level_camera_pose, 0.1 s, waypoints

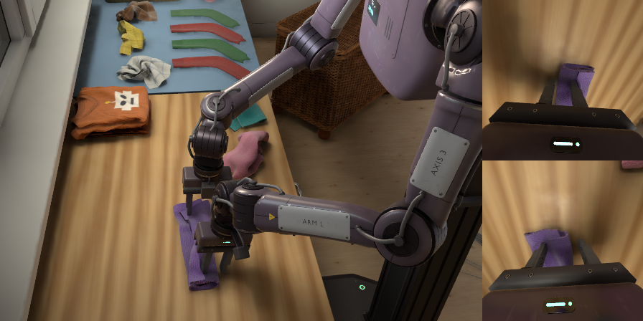R -64 939 916, -8 100 -1, 99 8 14, 62. L -34 935 738, -20 98 -4, -95 -20 -23, 31. Base. Camera 1717, 2 65 76, 100 -3 0
R484735479492600499599508514062 L491734435480598496405480477031 B500500500

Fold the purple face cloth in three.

R484735479493600499599507514063 L490734434483598496404482477037
